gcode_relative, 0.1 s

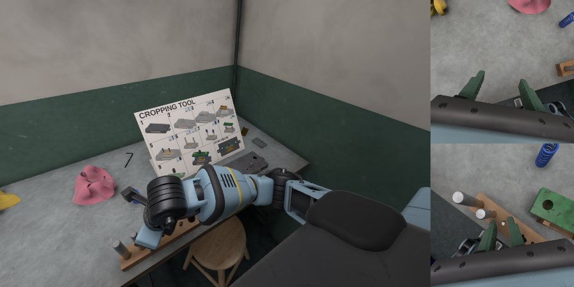R 435 1 69, 27 30 -92, 74 -67 0, 22. L 461 330 146, 42 -20 -89, -44 -90 0, 68. Base. Head -32 39. Camera 177 -45 545, 66 -41 -63, -53 -85 0

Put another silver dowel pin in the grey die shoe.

T1 G91 G1 X0.5 Y0.7 Z-5.2
